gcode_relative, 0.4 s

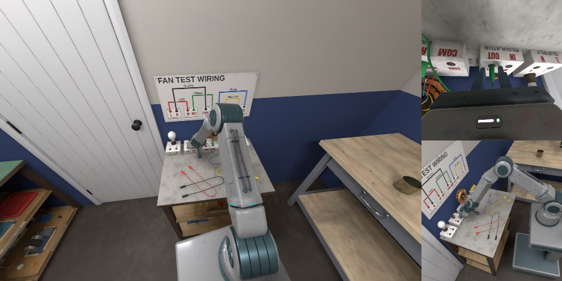R 737 47 64, 63 6 -77, -11 99 -1, 28. Base. Head -16 42. Camera 4 128 771, 72 -20 -67, -27 -96 0

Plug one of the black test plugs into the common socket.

G91 G1 X-43.9 Y4.8 Z27.5 A2.8 B0.8 C-1.5 S27.9
